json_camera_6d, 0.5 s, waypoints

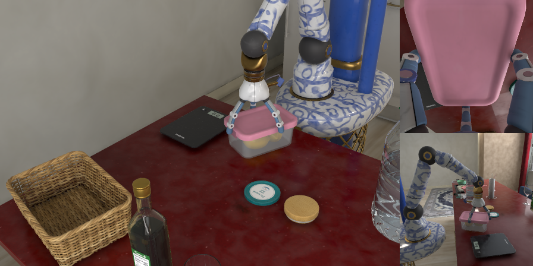R 163 -30 1370, 6 85 52, -7 53 -85, 142, tips 0 -88 142, 77 42 143, -72 40 145. Camera 786, -5 -85 -53
{"arm": {"position": [0.163, -0.030, 1.370], "rotation": [0.996, -0.014, -0.090, -0.069, 0.525, -0.848], "gripper": 0.142, "thumb": [0.000, -0.088, 0.142], "index": [0.077, 0.042, 0.143], "middle": [-0.072, 0.040, 0.145]}}

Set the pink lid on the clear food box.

{"arm": {"position": [0.163, -0.039, 1.364], "rotation": [0.996, -0.013, -0.090, -0.069, 0.528, -0.846], "gripper": 0.142, "thumb": [0.000, -0.091, 0.140], "index": [0.081, 0.045, 0.141], "middle": [-0.075, 0.042, 0.145]}}
